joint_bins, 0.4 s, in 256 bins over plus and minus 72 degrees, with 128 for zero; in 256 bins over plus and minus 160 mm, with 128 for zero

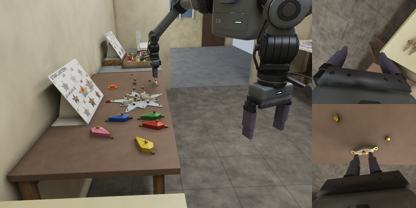R joints 72 99 -123 78 -40 12 -98, 158 -726 71, 0 0 -100, -14 -99 0, 29. L joints -4 108 -17 129 -62 1 37, 300 450 244, 0 0 -100, 100 0 0, 94. Torso joints 666. Base. Camera 742 837 545, -32 -86 -39, -93 36 -4

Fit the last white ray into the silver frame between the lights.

124 120 120 123 141 132 135 77 128 128 128 128 128 128 128 255 128 128 128 128
